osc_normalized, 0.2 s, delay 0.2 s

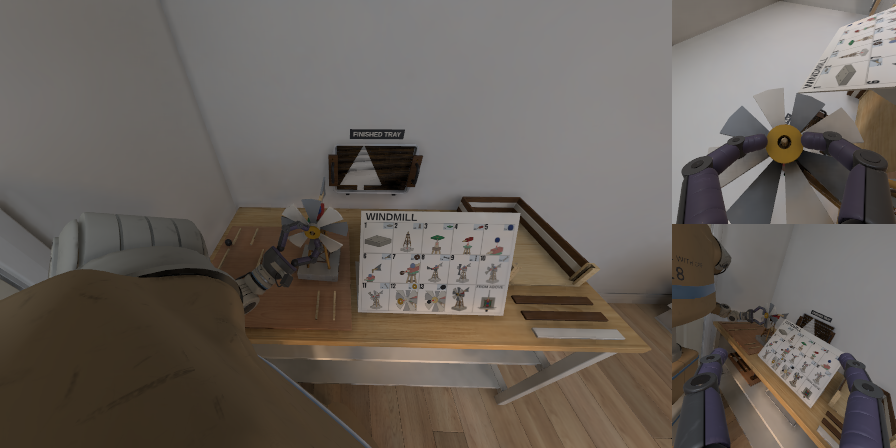R 382 -260 365, 5 100 -7, 95 -3 30, 126, tips 0 -74 146, 0 74 147. L 316 416 234, 93 -6 37, 32 -38 -87, 34, tips 0 26 130, 0 -25 131. Base. Head 48 41. Camera 74 62 632, 50 56 -66, 74 -67 0

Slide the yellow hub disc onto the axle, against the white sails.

[0.000, 0.000, 0.000, 0.000, 0.000, 0.000, -1.00, 0.000, 0.000, 0.000, 0.000, 0.000, 0.000, 0.002, 0.013, 0.001, 0.000, 0.000, 0.000, 0.69, 0.000, 0.000, 0.000, 0.000, 0.000, 0.000, 0.000, 0.000, 0.000, 0.000, 0.000]
